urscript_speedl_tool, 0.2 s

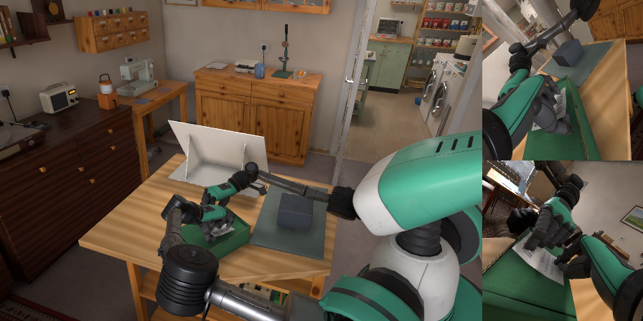R -88 706 842, -43 85 -32, -68 -53 -50, 0, tips 15 48 122, 25 49 125, 7 54 127, -10 41 62, -21 39 56. L -36 711 771, 22 97 11, -69 24 -69, 29, tips 16 -16 107, 16 -77 107, 6 -44 74, -10 -40 66, -21 -39 59. Base. Camera 791, 2 49 87, 100 -3 0

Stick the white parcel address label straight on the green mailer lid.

speedl(in_tool([0.000, 0.000, 0.000, 0.00, 0.00, 0.00]), a=5) # right
rq_move(254) # right
set_thumb([0.000, 0.000, 0.000]) # right
set_index([0.000, 0.000, 0.000]) # right
set_middle([0.000, 0.000, 0.000]) # right
set_ring([0.000, 0.000, 0.000]) # right
set_little([0.000, 0.000, 0.000]) # right
speedl(in_tool([0.001, 0.005, -0.010, 0.00, 0.00, 0.00]), a=5) # left
rq_move(182) # left
set_thumb([0.000, 0.000, 0.000]) # left
set_index([0.000, 0.000, 0.000]) # left
set_middle([0.000, 0.000, 0.000]) # left
set_ring([0.000, 0.000, 0.000]) # left
set_little([0.000, 0.000, 0.000]) # left
set_base([0.000, 0.000, 0.00])
